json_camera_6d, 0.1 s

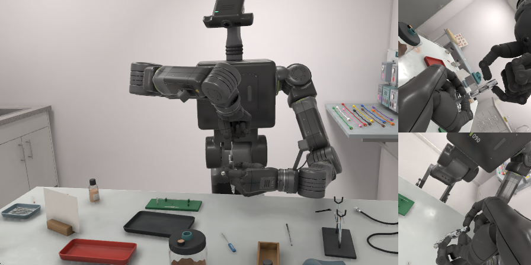R 87 43 975, 11 95 28, 29 -30 91, 6, tips 18 31 107, 19 59 108, 6 45 63, -10 42 56, -22 41 51. L 80 90 990, -71 -25 66, 70 -22 68, 0, tips 18 -35 106, 19 -55 108, 7 -45 63, -10 -43 56, -22 -42 51. Base. Camera 502, -4 -97 -24
{"right": {"position": [0.087, 0.043, 0.975], "rotation": [-0.952, 0.022, 0.306, 0.286, -0.296, 0.911], "gripper": 0.006, "thumb": [0.018, 0.031, 0.107], "index": [0.019, 0.059, 0.108], "middle": [0.006, 0.045, 0.063], "ring": [-0.010, 0.042, 0.056], "little": [-0.022, 0.041, 0.051]}, "left": {"position": [0.080, 0.090, 0.990], "rotation": [0.024, -0.945, -0.325, 0.704, -0.215, 0.676], "gripper": 0.000, "thumb": [0.018, -0.035, 0.106], "index": [0.019, -0.055, 0.108], "middle": [0.007, -0.045, 0.063], "ring": [-0.010, -0.043, 0.056], "little": [-0.022, -0.042, 0.051]}, "base": [0.000, 0.000, 0.000]}

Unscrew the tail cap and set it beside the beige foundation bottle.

{"right": {"position": [0.087, 0.045, 0.974], "rotation": [-0.727, -0.085, 0.682, 0.673, -0.283, 0.683], "gripper": 0.008, "thumb": [0.018, 0.029, 0.106], "index": [0.018, 0.062, 0.108], "middle": [0.006, 0.045, 0.063], "ring": [-0.010, 0.042, 0.057], "little": [-0.022, 0.041, 0.051]}, "left": {"position": [0.079, 0.090, 0.991], "rotation": [0.022, -0.945, -0.325, 0.704, -0.216, 0.676], "gripper": 0.000, "thumb": [0.020, -0.054, 0.097], "index": [0.024, -0.034, 0.089], "middle": [0.007, -0.045, 0.063], "ring": [-0.010, -0.042, 0.057], "little": [-0.022, -0.042, 0.051]}, "base": [0.000, 0.000, 0.000]}
